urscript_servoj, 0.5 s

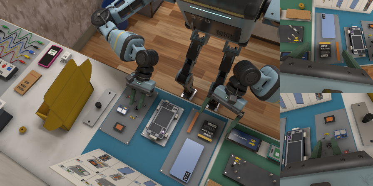R joints 101 37 -80 114 -141 83 73, 583 -133 905, 65 3 -76, 4 -100 0, 30. L joints 78 43 -42 130 -136 96 47, 522 189 960, 62 -14 -77, -22 -98 0, 110. Torso joints 389. Base. Camera 927 204 1836, -37 -33 -87, -50 86 -11
servoj([1.7662, 0.6420, -1.3934, 1.9836, -2.4693, 1.4447, 1.2790]) # right
rq_move(185) # right
servoj([1.3568, 0.7462, -0.7381, 2.2639, -2.3794, 1.6688, 0.8283]) # left
rq_move(0) # left
set_torso([0.389])
set_base([0.000, 0.000, 0.0000])

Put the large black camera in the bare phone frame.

servoj([1.7307, 0.6530, -1.4090, 1.9817, -2.5086, 1.4148, 1.2845]) # right
servoj([1.3575, 0.7458, -0.7387, 2.2638, -2.3800, 1.6701, 0.8287]) # left
